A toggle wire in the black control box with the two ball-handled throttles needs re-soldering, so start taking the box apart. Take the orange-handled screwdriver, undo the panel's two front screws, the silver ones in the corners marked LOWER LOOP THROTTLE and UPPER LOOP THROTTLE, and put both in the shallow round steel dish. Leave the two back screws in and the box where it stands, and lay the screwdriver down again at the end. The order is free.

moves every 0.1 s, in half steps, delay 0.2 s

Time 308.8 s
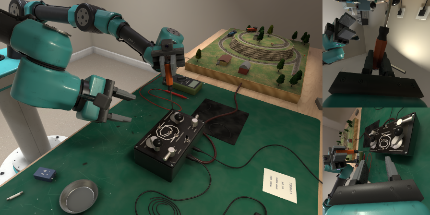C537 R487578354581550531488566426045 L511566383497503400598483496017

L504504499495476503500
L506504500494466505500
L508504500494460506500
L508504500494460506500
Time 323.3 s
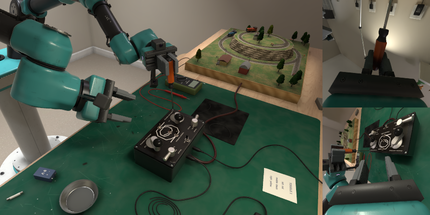C537 R487578354581550531488566426045 L513564382535499406593490535017

L492502498504540495500
L496502501504534495500
L496504501503524497500
L496500501501514498500
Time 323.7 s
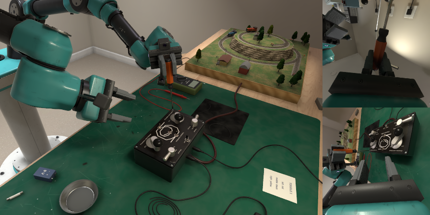C537 R487578354581550531488566426045 L511565382507502400599485507017

hold
L499498502
hold
hold
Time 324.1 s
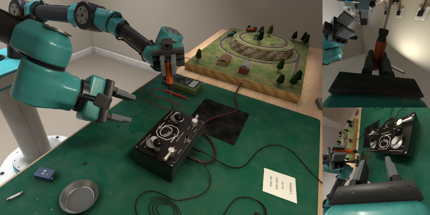C537 R487578354581550531488566426045 L511565382498503400599484498017

L500500500
L500506500
L502512501
L503510499
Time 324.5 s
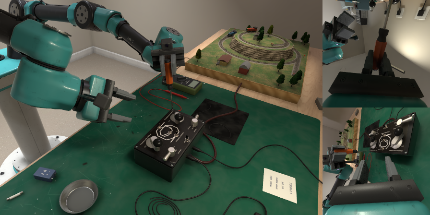C537 R487578354581550531488566426045 L511565382498503400599484498017

L501506498
hold
hold
L503504499498494499500
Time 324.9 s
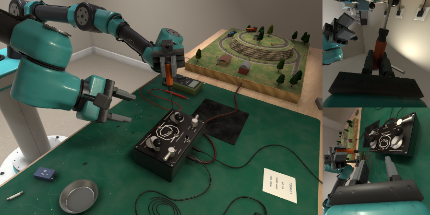C537 R487578354581550531488566426045 L511566382498503400599484498017

L504504499497486501500
L506504500495476503500
L508504500494466505500
L508504500494460506500
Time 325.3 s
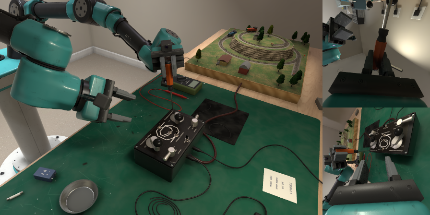C537 R487578354581550531488566426045 L512566383512500401598486512017

L508504500494460506500
L508504500494458506500
L508504502494458506500
L508504502494458506500
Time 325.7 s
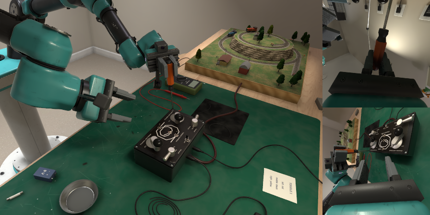C537 R487578354581550531488566426045 L513566383537497407592490537017

L508504502493458508500
L508504502494460506500
L505504504494460506500
L507506504493458508500
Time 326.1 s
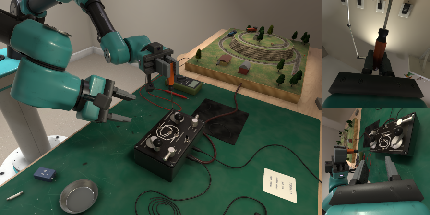C537 R487578354581550531488566426045 L515566384566495425575497566017

L505504504493458508500
L505504506493456508500
L505506506491452508500
L506506508491448508500
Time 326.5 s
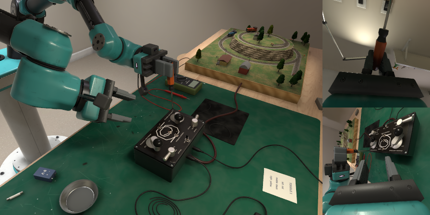C537 R487578354581550531488566426045 L516566385584495446554503584017

L506506508491444510500
L503506509491448510500
L501506509492456506500
L501500504494472505500
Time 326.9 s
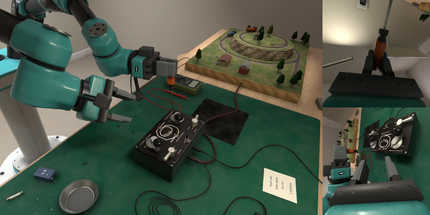C537 R487578354581550531488566426045 L517566387598498483517510598017

L499492502497488503500
L500488500500506500500
L501490496504522495500
L502496492506538494500
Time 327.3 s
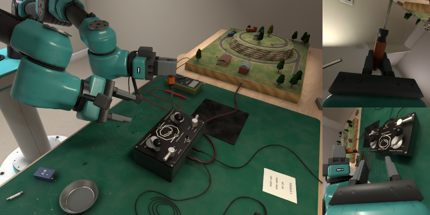C537 R487578354581550531488566426045 L517565388600500493507512599017

L497498489508550494500
L495498490509554492500
L494500492509552492500
L496500492508546494500
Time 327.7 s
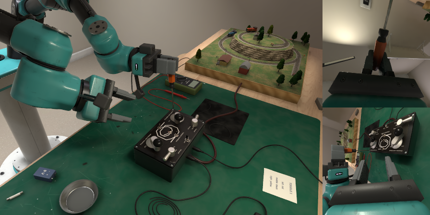C537 R487578354581550531488566426045 L516564386591496459541506591017

L494498492506542494500
L494500492506542494500
L495500494506540494500
L493498496506540494500
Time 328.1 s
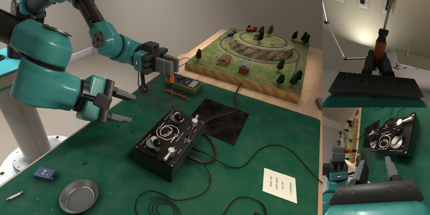C537 R487578354581550531488566426045 L515564384573495431569499573017

L493500496506540494500
L494500494506538494500
L493500496504540493500
L492500498504540493500
